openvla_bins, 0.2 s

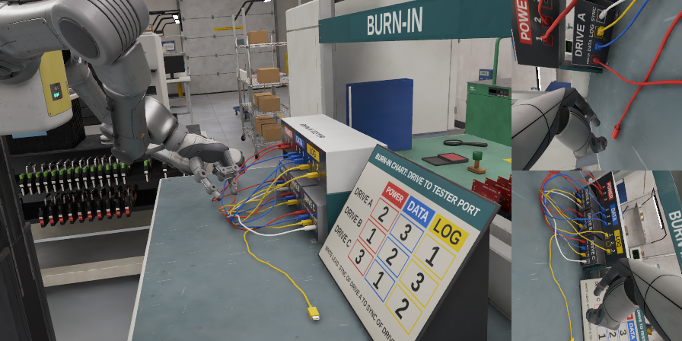R -68 47 994, 47 87 -17, 70 -25 67, 15, tips 15 29 134, 16 73 136, 7 47 80, -11 44 71. L -77 9 1696, 9 48 88, -99 15 2, 11, tips 15 -31 134, 16 -70 135, 7 -47 80, -11 -43 71. Base. Camera 523, -7 -96 -28

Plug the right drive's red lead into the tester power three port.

128 128 128 128 128 128 37 128 128 128 128 128 128 128 128 128 128 128 128 129 137 131 153 128 130 26 128 128 128 128 128 128 128 128 128 128 128 128 128 128 128
